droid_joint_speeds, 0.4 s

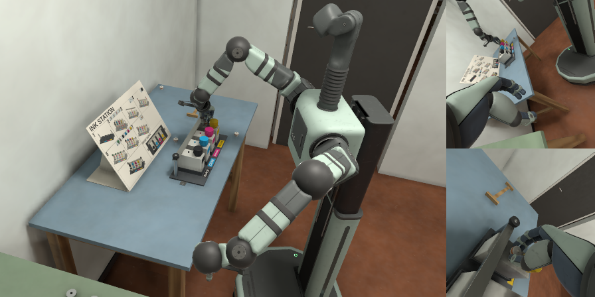R joints 127 10 -2 100 47 -31 88, 420 -415 932, 0 -1 -100, -51 -86 1, 13, tips 13 27 104, 20 52 105, 5 53 104, -8 36 47. L joints 137 44 -15 72 -35 -73 -98, 453 430 1011, 0 0 -100, 0 100 0, 39, tips 13 -14 105, 20 -65 105, 5 -65 105, -8 -34 56. Torso joints 760. Base. Camera 523 1042 1864, -11 -80 -59, -99 8 7

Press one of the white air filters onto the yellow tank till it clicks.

[0.00, 0.00, 0.00, -0.01, 0.00, 0.00, -0.01, 1.00, 0.000, 0.005, -0.003, 0.000, -0.003, -0.001, 0.000, 0.000, 0.000, 0.000, 0.000, 0.000, 0.00, 0.00, 0.01, 0.00, 0.00, 0.00, 0.00, 0.53, 0.000, 0.000, 0.000, 0.000, 0.000, 0.000, 0.000, 0.000, 0.000, 0.000, 0.000, 0.000, -0.001, 0.000, 0.000, 0.000]
